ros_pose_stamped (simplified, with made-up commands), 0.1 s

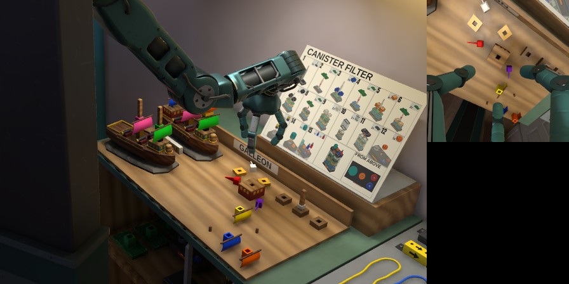R 513 -203 984, 0 1 -100, -45 -89 -1, 75, tips 0 -46 153, 40 23 153, -40 23 152. Base. Camera -794 -590 1705, 82 32 -48, 39 -92 6
pose: {position: {x: 0.5133, y: -0.2032, z: 0.9845}, orientation: {x: -0.973, y: 0.231, z: 0.002, w: 0.006}}
gripper: {position: 0.0754}
thumb: {thumb_x: 0.0000, thumb_y: -0.0463, thumb_z: 0.1527}
index: {index_x: 0.0396, index_y: 0.0229, index_z: 0.1529}
middle: {middle_x: -0.0398, middle_y: 0.0230, middle_z: 0.1524}
base: {forward: 0.0000, left: 0.0000, turn_left: 0.000}

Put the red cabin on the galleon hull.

pose: {position: {x: 0.5124, y: -0.2098, z: 0.9693}, orientation: {x: -0.972, y: 0.235, z: 0.001, w: 0.000}}
gripper: {position: 0.0762}
index: {index_x: 0.0400, index_y: 0.0228, index_z: 0.1530}
middle: {middle_x: -0.0398, middle_y: 0.0233, middle_z: 0.1530}
base: {forward: -0.0003, left: 0.0000, turn_left: 0.000}
